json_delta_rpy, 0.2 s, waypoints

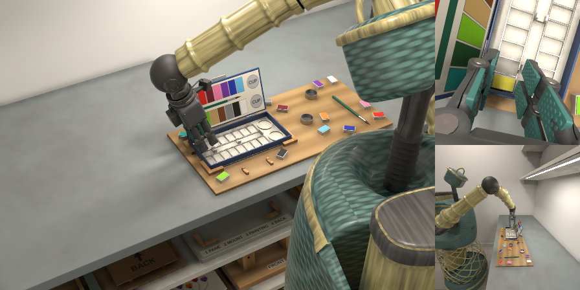R 584 214 808, 10 -33 -94, -96 -27 -1, 32. Camera -638 466 1827, 75 -18 -64, -23 -97 -1

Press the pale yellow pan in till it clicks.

{"arm": {"position": {"x": 0.4, "y": -3.7, "z": 5.2}, "grip": 0.39}}
